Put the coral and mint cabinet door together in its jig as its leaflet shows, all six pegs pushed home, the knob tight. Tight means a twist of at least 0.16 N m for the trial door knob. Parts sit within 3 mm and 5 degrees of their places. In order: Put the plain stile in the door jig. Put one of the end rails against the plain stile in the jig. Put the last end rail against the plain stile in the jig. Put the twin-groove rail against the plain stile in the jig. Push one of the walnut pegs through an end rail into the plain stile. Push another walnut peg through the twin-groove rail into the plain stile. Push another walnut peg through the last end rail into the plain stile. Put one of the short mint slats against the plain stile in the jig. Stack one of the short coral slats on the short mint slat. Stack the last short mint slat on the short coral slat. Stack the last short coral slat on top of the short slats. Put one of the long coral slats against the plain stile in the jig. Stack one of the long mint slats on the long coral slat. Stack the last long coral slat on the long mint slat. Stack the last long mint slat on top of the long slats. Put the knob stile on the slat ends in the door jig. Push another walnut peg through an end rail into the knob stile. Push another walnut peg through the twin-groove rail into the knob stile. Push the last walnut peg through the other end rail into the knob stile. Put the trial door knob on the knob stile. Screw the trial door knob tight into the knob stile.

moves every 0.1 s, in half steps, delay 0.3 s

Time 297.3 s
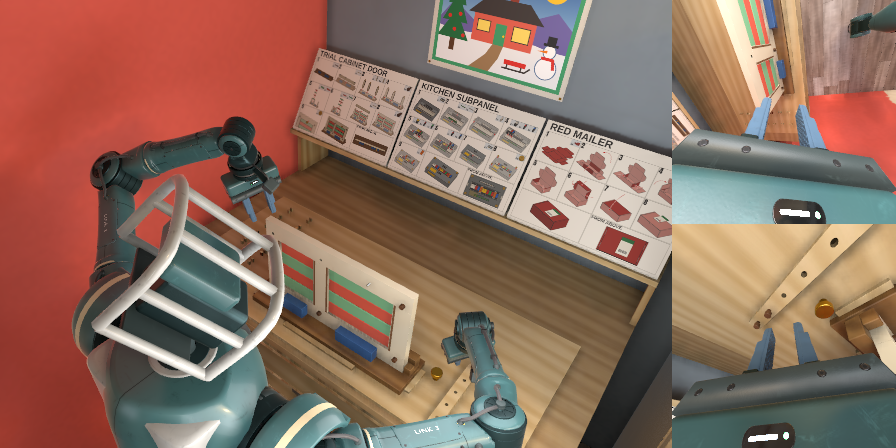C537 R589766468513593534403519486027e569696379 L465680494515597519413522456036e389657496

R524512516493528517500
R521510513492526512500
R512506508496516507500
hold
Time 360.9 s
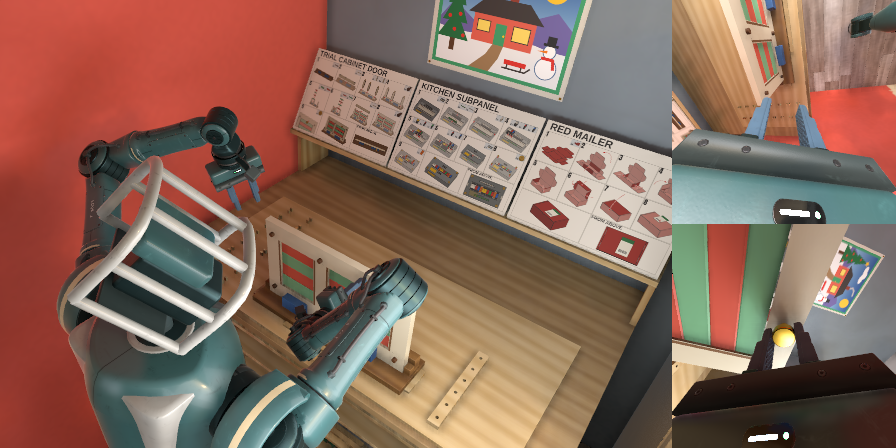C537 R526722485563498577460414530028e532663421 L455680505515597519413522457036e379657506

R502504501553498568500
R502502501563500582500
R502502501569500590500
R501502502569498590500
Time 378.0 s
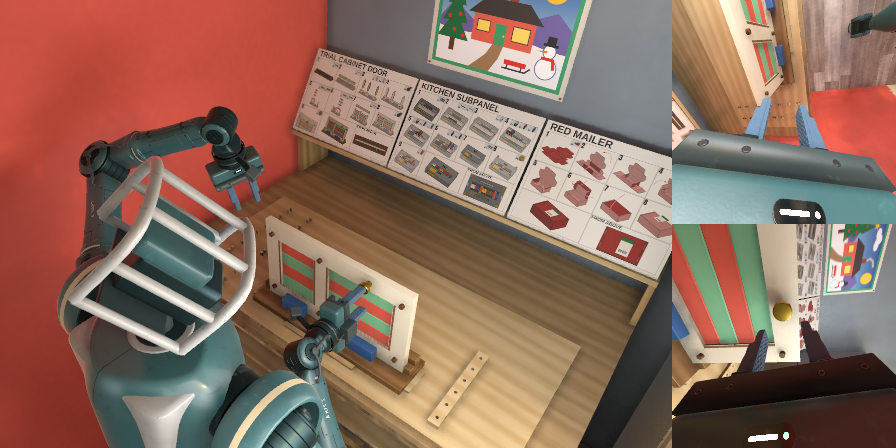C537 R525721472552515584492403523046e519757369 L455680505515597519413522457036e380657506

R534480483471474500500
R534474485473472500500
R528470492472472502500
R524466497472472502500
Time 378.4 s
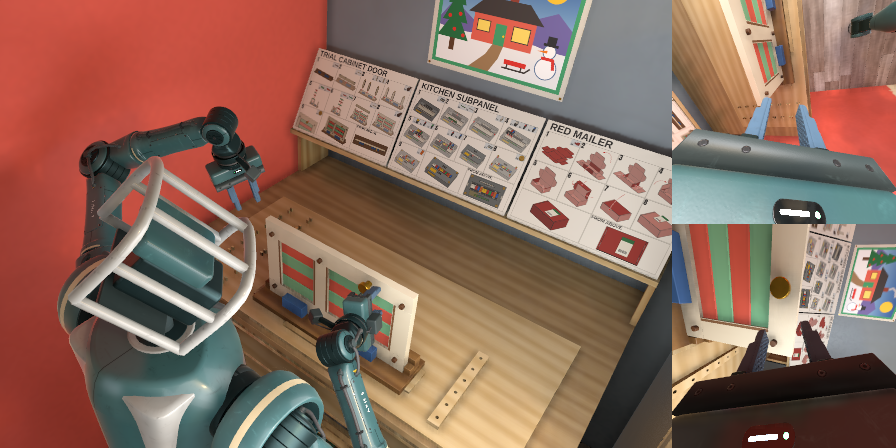C537 R534717467537534586486410542046e536745366 L455680505515597519413522457036e380657506

R513462506473470500500
R502460515475470501500
R489462524477470501500
R479466529479468502500
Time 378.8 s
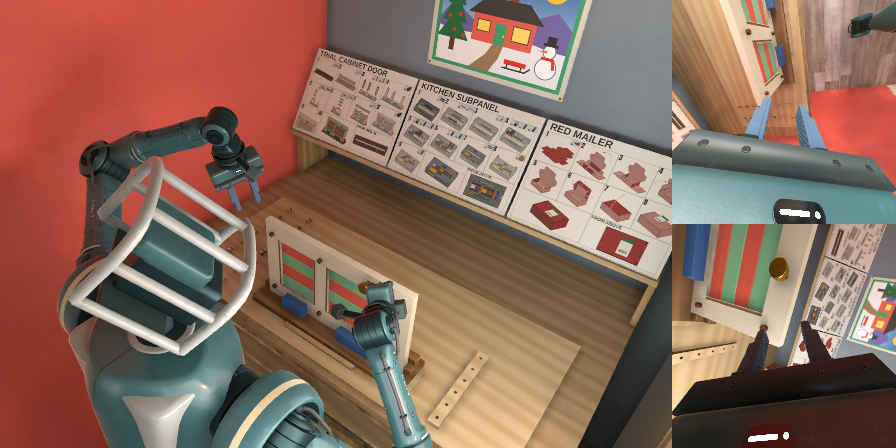C537 R539709467519552584477420555046e548732369 L455680505515597519413522457036e380657506

R472470531479468502500
R467472532479468502500
R463476533480468502500
R462478535480466504500
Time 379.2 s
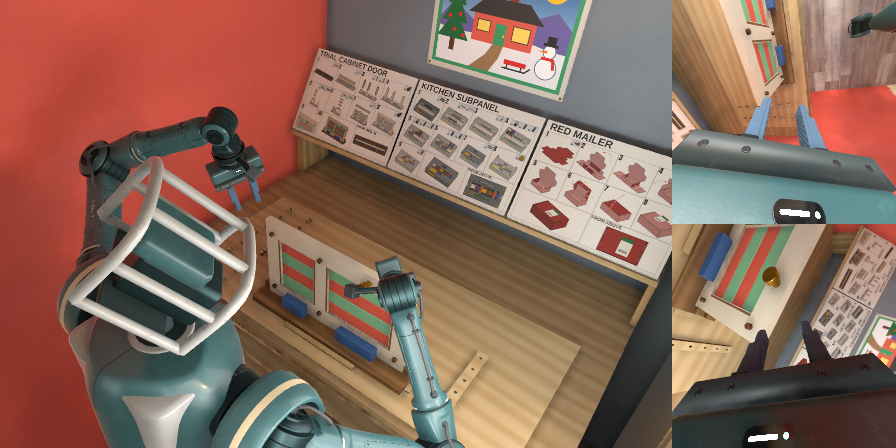C537 R536702472502564577466428560046e552721382 L455680505515597519413522457036e380657506

R464482531482468505500
R469484526486474504500
R481492515493484502500
hold
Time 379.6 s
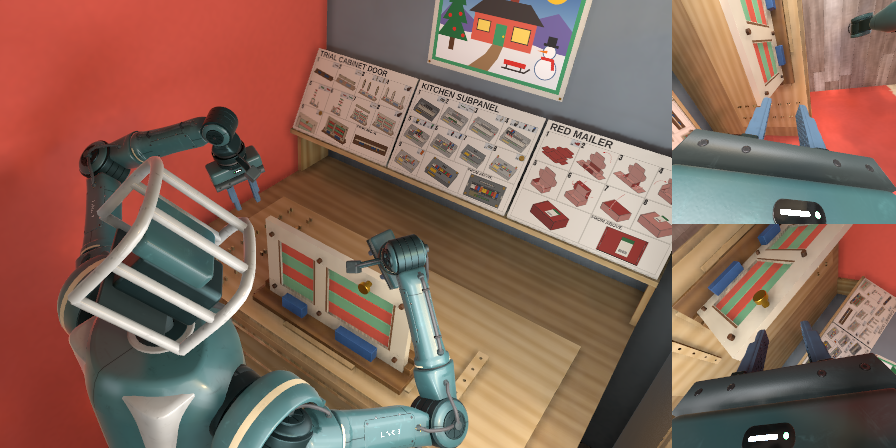C537 R527696479480575563452437560046e551711396 L455680505515597519413522457036e380657506

hold
hold
hold
hold
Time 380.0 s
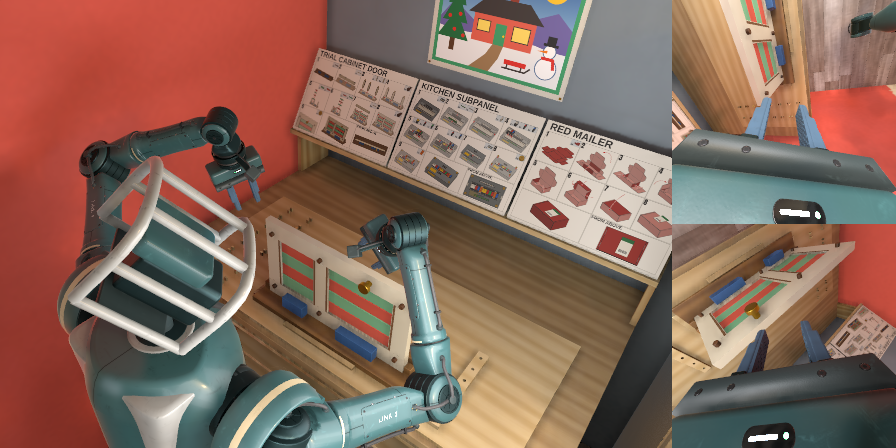C537 R525695481475577559448438559046e550709400 L455680505515597519413522457036e380657506

hold
hold
hold
hold
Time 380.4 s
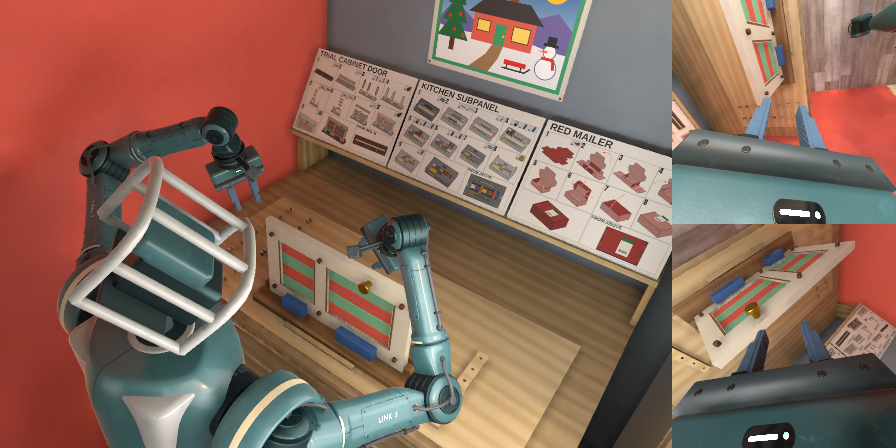C537 R525695481475577559448438559046e550709400 L455680505515597519413522457036e380657506

hold
hold
hold
hold
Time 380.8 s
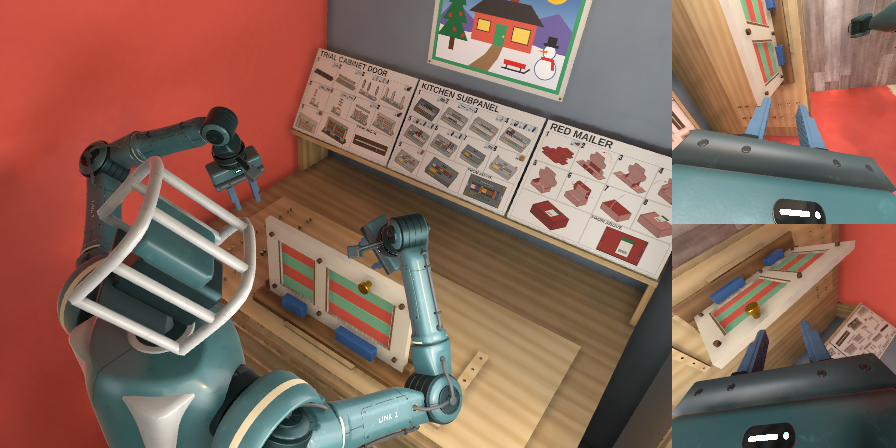C537 R525695481475577559448438559046e550709400 L455680505515597519413522457036e380657506

done
